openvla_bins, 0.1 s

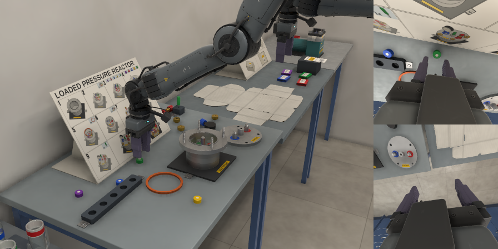R 355 -252 1490, -1 90 43, 47 -38 80, 94. L -146 84 1315, -1 90 43, 48 -37 79, 38. Base. Camera 1510, 1 -90 -43

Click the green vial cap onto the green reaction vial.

128 128 128 128 128 128 255 128 128 129 128 128 128 104 128 128 128
